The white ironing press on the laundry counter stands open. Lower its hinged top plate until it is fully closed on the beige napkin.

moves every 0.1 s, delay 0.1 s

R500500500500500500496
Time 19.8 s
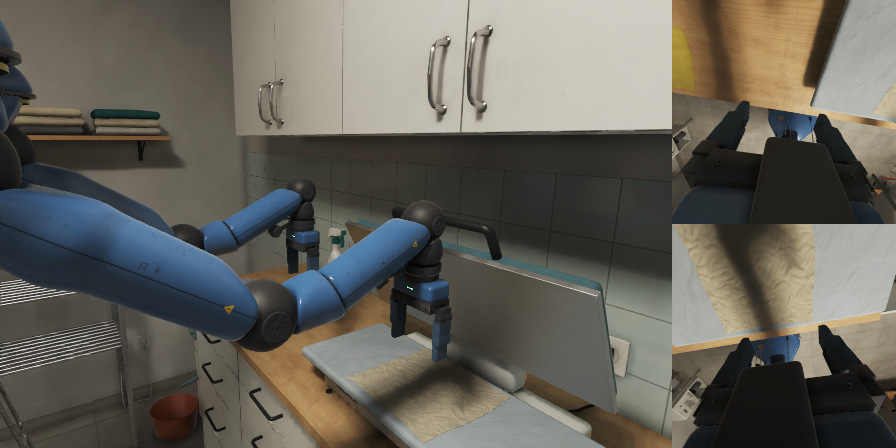C511 R538593425500600500555500417094e475558383 L479591515500600500555500417094e415557473

R499497500502503497500
R499493500506508493492
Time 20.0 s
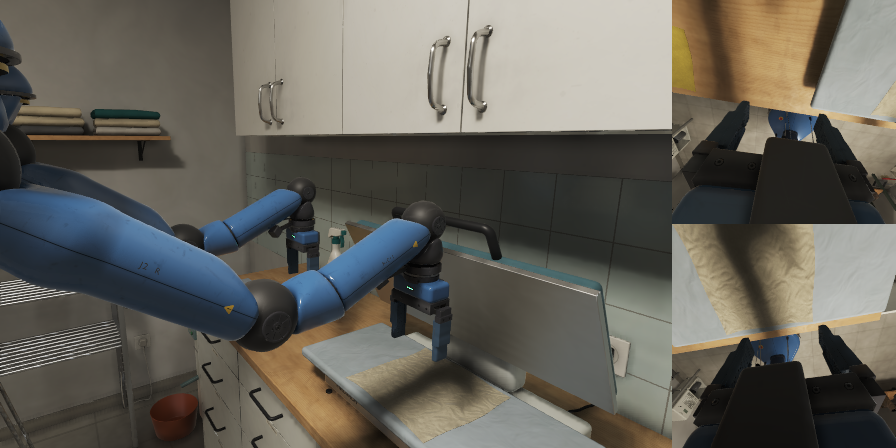C511 R538593425500600500555500417094e475558383 L479591515500600500555500417094e415557473

R498488500508512490500
R497482499509513490495
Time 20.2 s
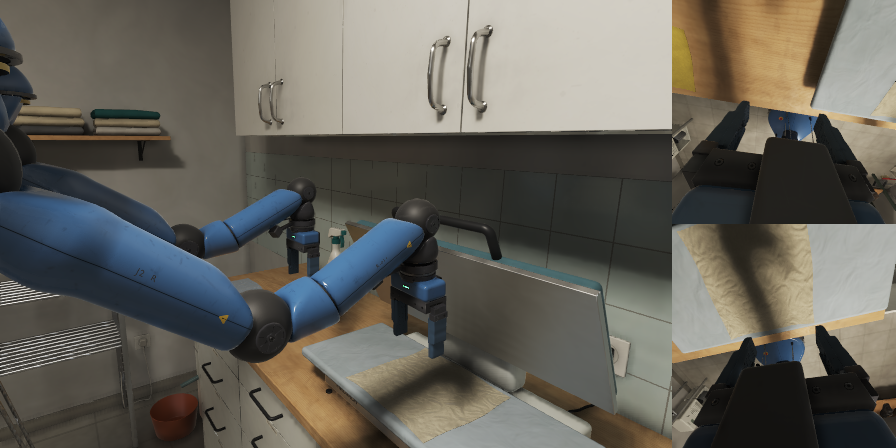C511 R538591425505600504551501414086e473561381 L479591515500600500555500417094e415557473

R496478500509513491500
R496474500509513491496
